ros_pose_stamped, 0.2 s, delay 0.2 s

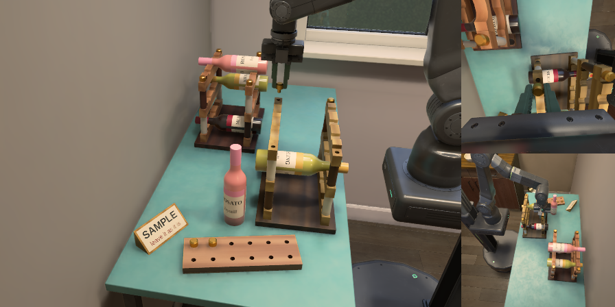R 508 -87 292, 0 0 -100, -100 -4 0, 20. Base. Camera 452 985 757, 15 -82 -55, -98 -19 1
pose: {position: {x: 0.5080, y: -0.0866, z: 0.2915}, orientation: {x: 0.722, y: -0.691, z: 0.000, w: 0.003}}
gripper: {position: 0.0196}
base: {forward: 0.0000, left: 0.0000, turn_left: 0.000}

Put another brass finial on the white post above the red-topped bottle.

pose: {position: {x: 0.5074, y: -0.0874, z: 0.2652}, orientation: {x: 0.722, y: -0.692, z: 0.000, w: 0.003}}
gripper: {position: 0.0000}
base: {forward: -0.0001, left: 0.0002, turn_left: 0.000}
